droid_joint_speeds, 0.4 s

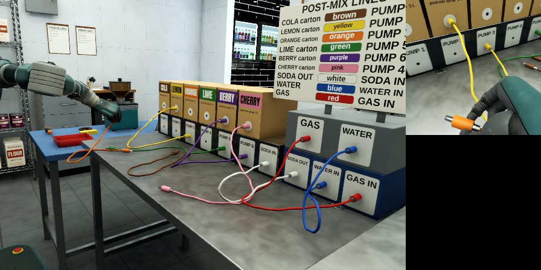R joints 84 78 -99 133 -152 66 -45, 511 -244 939, 47 39 -79, 63 -77 0, 4, tips 17 34 125, 16 61 126, 7 46 62, -10 43 56, -22 41 51. Torso joints 655. Base. Camera -166 -1484 1195, 70 68 -23, 70 -71 3

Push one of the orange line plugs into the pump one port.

[0.00, 0.01, 0.00, 0.00, 0.00, -0.01, 0.00, 1.00, 0.000, 0.000, 0.000, 0.000, 0.000, 0.000, 0.000, 0.000, 0.000, 0.000, 0.000, 0.000, 0.000, 0.000, 0.000, 0.000, 0.049, 0.149, 0.004]
